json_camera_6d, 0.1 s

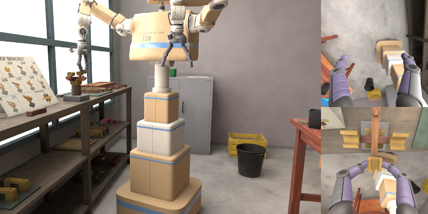R -489 -233 1701, -1 98 18, 23 -18 96, 27, tips 0 -21 145, 0 22 146. L 77 -206 1289, -1 99 17, -90 -9 43, 126, tips 0 75 146, 0 -74 147. Base. Camera 1078, 1 -99 -17
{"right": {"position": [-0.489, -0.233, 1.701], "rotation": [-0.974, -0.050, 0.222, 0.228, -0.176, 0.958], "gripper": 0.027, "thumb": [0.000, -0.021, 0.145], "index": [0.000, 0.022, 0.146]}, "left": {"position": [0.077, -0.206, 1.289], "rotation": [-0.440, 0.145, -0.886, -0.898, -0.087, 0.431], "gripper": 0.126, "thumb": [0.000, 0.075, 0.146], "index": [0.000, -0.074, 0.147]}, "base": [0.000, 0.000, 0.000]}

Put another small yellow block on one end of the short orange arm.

{"right": {"position": [-0.490, -0.232, 1.702], "rotation": [-0.975, -0.049, 0.219, 0.224, -0.170, 0.960], "gripper": 0.012, "thumb": [0.000, 0.008, 0.130], "index": [0.000, -0.023, 0.119]}, "left": {"position": [0.077, -0.206, 1.289], "rotation": [-0.440, 0.144, -0.887, -0.898, -0.087, 0.431], "gripper": 0.126, "thumb": [0.000, 0.075, 0.146], "index": [0.000, -0.074, 0.147]}, "base": [0.000, 0.000, 0.000]}
